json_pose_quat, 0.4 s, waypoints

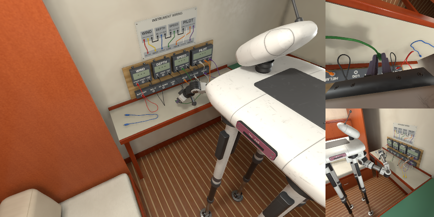R 665 101 879, 55 28 -79, -46 89 0, 12. Base. Camera -185 524 1705, 69 -24 -68, -42 -90 -11
{"arm": {"position": [0.665, 0.101, 0.879], "rotation": [0.316, -0.221, 0.919, 0.077], "gripper": 0.012}, "base": [0.000, 0.000, 0.000]}

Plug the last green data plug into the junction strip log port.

{"arm": {"position": [0.711, 0.058, 0.879], "rotation": [0.324, -0.011, 0.946, 0.002], "gripper": 0.000}}
